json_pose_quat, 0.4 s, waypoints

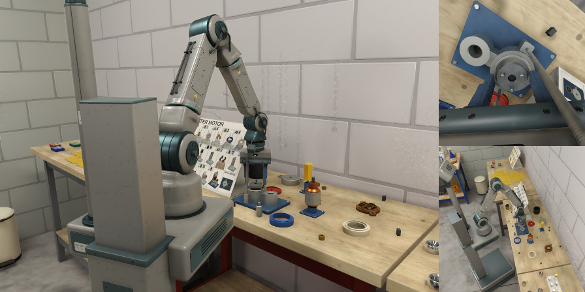R 450 -109 79, 0 0 -100, -22 97 0, 55. Base. Camera -725 -473 500, 89 39 -22, 39 -92 -3
{"arm": {"position": [0.450, -0.109, 0.079], "rotation": [0.001, 0.112, -0.994, -0.001], "gripper": 0.055}, "base": [0.000, 0.000, 0.000]}

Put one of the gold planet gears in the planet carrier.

{"arm": {"position": [0.443, -0.118, 0.236], "rotation": [0.002, 0.107, -0.994, 0.000]}}
